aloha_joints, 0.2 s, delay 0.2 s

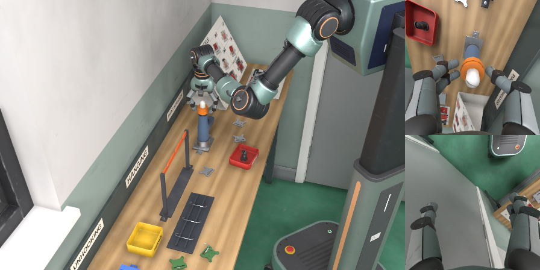R joints -12 104 113 -82 73 113, 408 -457 413, 0 0 -100, 0 100 0, 126, tips 0 -75 146, 12 74 147, -12 74 147. L joints 5 33 93 34 -98 -124, 442 420 186, 0 0 -100, 58 81 0, 47, tips 0 33 145, 12 -32 146, -12 -31 146. Torso joints 918. Base. Camera -872 1089 1233, 70 -35 -63, -46 -89 -1
[0.086, 0.584, 1.628, 0.589, -1.702, -2.159, 0.37, 0.000, 0.033, 0.145, 0.012, -0.032, 0.146, -0.012, -0.031, 0.146, -0.216, 1.814, 1.970, -1.431, 1.277, 1.976, 1.00, 0.000, -0.075, 0.146, 0.012, 0.074, 0.147, -0.012, 0.074, 0.147, 0.918, 0.000, 0.000, 0.000]

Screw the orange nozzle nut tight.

[0.086, 0.583, 1.628, 0.586, -1.701, -1.315, 0.40, 0.000, 0.034, 0.145, 0.012, -0.032, 0.146, -0.012, -0.032, 0.146, -0.217, 1.813, 1.970, -1.431, 1.277, 1.976, 1.00, 0.000, -0.075, 0.146, 0.012, 0.074, 0.147, -0.012, 0.074, 0.147, 0.918, 0.000, 0.000, 0.000]
